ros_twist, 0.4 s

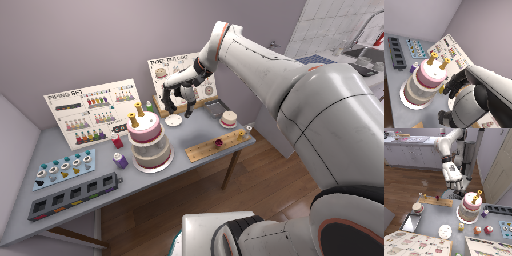R 479 181 1089, 0 2 -100, 52 85 2, 45, tips 21 34 176, 34 100 178, 9 99 177, -14 57 94, -30 56 84. Base. Camera 21 153 1460, 70 -3 -72, -5 -100 0

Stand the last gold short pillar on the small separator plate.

twist: {linear: {x: 0.043, y: -0.205, z: -0.101}, angular: {x: 0.00, y: 0.01, z: -0.07}}
gripper: {position: 0.044}
thumb: {thumb_x: 0.000, thumb_y: 0.000, thumb_z: 0.000}
index: {index_x: 0.000, index_y: 0.000, index_z: 0.000}
middle: {middle_x: 0.000, middle_y: 0.000, middle_z: 0.000}
ring: {ring_x: 0.000, ring_y: 0.000, ring_z: 0.000}
little: {little_x: 0.000, little_y: 0.000, little_z: 0.000}
cmd_vel: {linear: {x: 0.000, y: 0.000}, angular: {z: 0.000}}
